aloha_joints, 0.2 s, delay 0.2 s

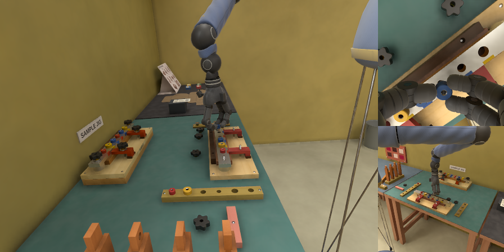R joints 92 42 -122 119 -65 -12 -72, 580 -239 91, -4 -3 -100, -56 -83 5, 11, tips 0 -17 158, 15 17 161, -15 17 160. Torso joints 873. Camera 511 585 426, 21 -91 -36, -98 -19 -9
[1.599, 0.741, -2.122, 2.077, -1.133, -0.204, -1.263, 0.07, 0.000, -0.017, 0.158, 0.015, 0.017, 0.161, -0.015, 0.017, 0.160, 0.873]

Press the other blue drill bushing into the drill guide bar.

[1.595, 0.792, -2.156, 2.057, -1.111, -0.209, -1.336, 0.00, 0.000, -0.007, 0.153, 0.015, 0.007, 0.155, -0.015, 0.008, 0.156, 0.873]
